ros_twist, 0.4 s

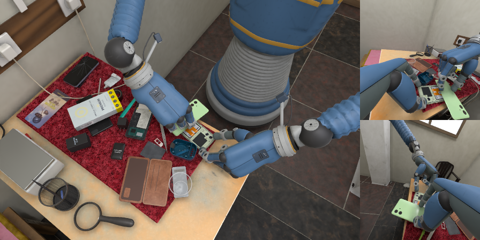R 801 -44 813, -23 9 -97, 30 95 2, 22, tips 27 43 198, 27 111 200, 11 72 103, -18 68 92. L 826 95 798, -13 -70 -71, -99 17 1, 26, tips 26 -40 198, 27 -112 199, 11 -71 103, -19 -68 92. Camera 1147 191 1561, -39 -27 -88, -55 83 -1

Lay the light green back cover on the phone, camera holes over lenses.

right_twist: {linear: {x: 0.001, y: 0.002, z: 0.000}, angular: {x: 0.00, y: 0.00, z: 0.00}}
right_gripper: {position: 0.007}
right_thumb: {thumb_x: 0.000, thumb_y: 0.000, thumb_z: 0.000}
right_index: {index_x: 0.000, index_y: 0.000, index_z: 0.000}
right_middle: {middle_x: 0.000, middle_y: 0.000, middle_z: 0.000}
right_ring: {ring_x: 0.000, ring_y: 0.000, ring_z: 0.000}
left_twist: {linear: {x: 0.000, y: 0.000, z: 0.000}, angular: {x: 0.00, y: 0.00, z: 0.00}}
left_gripper: {position: 0.011}
left_thumb: {thumb_x: 0.000, thumb_y: 0.000, thumb_z: 0.000}
left_index: {index_x: 0.000, index_y: 0.000, index_z: 0.000}
left_middle: {middle_x: 0.000, middle_y: 0.000, middle_z: 0.000}
left_ring: {ring_x: 0.000, ring_y: 0.000, ring_z: 0.000}
